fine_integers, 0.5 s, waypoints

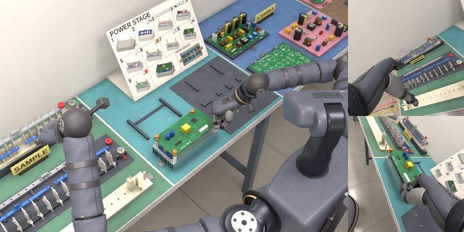R 462 -128 85, -10 10 -99, 74 68 -1, 0, tips 35 65 102, 21 42 64, 6 40 64, -10 37 59, -22 37 55. L 540 420 353, 0 0 -100, -99 -17 0, 96, tips 15 12 123, 21 -106 124, 4 -106 125, -13 -107 122, -28 -104 102. Base. Camera -208 688 1333, 49 -44 -75, -65 -76 1
46160,-12811,8530,-12103,-27564,-731,0,3505,6530,10182,2058,4195,6371,550,4000,6391,-997,3728,5874,-2209,3747,5485,53964,42024,35312,-23993,20266,7,9600,1509,1198,12309,2108,-10566,12423,400,-10620,12530,-1252,-10688,12155,-2813,-10438,10221,0,0,0

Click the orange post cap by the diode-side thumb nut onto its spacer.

46129,-12824,7061,-12118,-27562,-740,0,3496,6503,10200,2062,4191,6355,549,4002,6379,-1002,3732,5868,-2179,3755,5507,53964,42033,35294,-23994,20265,9,9600,1509,1198,12309,2108,-10566,12423,400,-10620,12530,-1252,-10688,12155,-2813,-10438,10221,1,-1,1
